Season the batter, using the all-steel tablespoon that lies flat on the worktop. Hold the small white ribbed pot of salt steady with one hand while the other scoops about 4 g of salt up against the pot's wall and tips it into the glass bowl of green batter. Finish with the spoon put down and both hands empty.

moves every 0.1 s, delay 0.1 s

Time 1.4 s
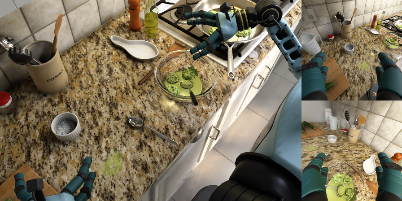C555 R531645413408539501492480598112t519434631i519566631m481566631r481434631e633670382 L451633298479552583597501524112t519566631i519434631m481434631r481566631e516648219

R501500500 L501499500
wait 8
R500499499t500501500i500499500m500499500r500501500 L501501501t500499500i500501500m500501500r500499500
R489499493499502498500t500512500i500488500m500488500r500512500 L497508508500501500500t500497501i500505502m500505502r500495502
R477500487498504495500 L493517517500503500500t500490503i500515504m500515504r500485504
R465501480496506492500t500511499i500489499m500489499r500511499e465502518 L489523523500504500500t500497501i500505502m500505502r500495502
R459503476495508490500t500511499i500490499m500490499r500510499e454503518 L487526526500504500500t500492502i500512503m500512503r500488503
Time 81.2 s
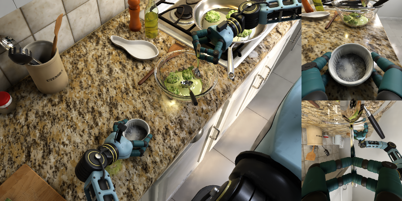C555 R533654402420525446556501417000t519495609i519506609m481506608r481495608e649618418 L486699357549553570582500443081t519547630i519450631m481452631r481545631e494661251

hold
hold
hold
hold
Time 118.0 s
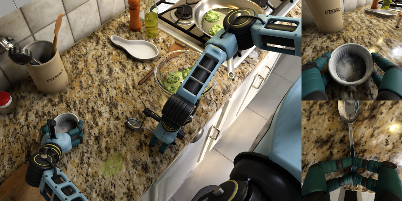C555 R508706355485598509554500584000t519495609i519505609m481506608r481496608e565632405 L428699363503553585600500496081t518547630i519450631m481452631r481545631e484657267

hold
R502500500i500489491r500509492 Lt500485500i500522500m500521499r500481499
Rt500501497i500497496m500498497r500501497 Lt500496500i500506500m500506500r500495500
R502501500t500489500i500511500m500511501r500488501 Lt500501500i500499500m500499500r500501500
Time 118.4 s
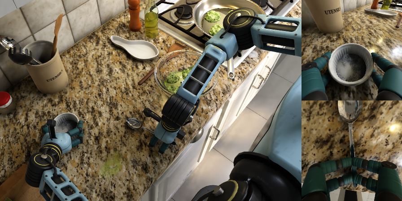C555 R508707355485598509554500584000t519494609i519506608m481507608r481495608e565632405 L428699363503553585600500496083t518548630i519449631m481450630r481546631e484657267

R501500500t500481502i500519502m500519503r500481503 Lt500503500i500497500m500497500r500503500
Rt500483502i500521502m500520503r500481503 Lt500506500i500496500m500496500r500506500
Rt500489501i500517501m500516502 Lt500516500i500485500m500484500r500519500
Ri500512500m500512501 Lt500514500i500487500m500487500r500516500
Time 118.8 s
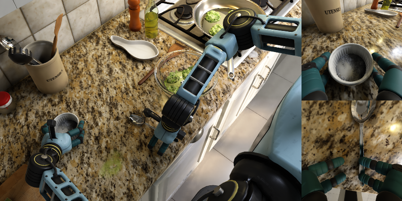C555 R508706355485598509554500584035t519475611i519526610m481526610r481476610e565632405 L428699363503553585600500496106t518560631i519439632m481440631r481558631e484657267

Ri500508500 Lt500507500i500495500m500493500r500510500
Lr500502500
Ri500508500 Li500502500
hold
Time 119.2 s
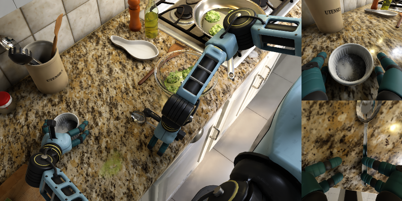C555 R508706355485598509554500584036t519474611i519526610m481526610r481474610e565632405 L428699363503553585600500496111t518563631i519437632m481436631r481564631e484657267

Rm500508501
hold
hold
hold
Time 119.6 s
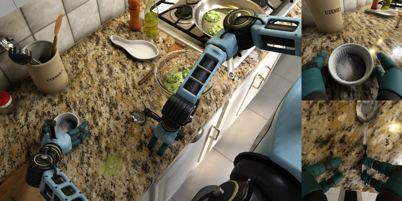C555 R508706355485599509554500584036t519474611i519526610m481526610r481474610e565632405 L428699363503553585600500496110t518563631i519437631m481436631r481564631e484657267

hold
Ri500508501m500508502
hold
hold
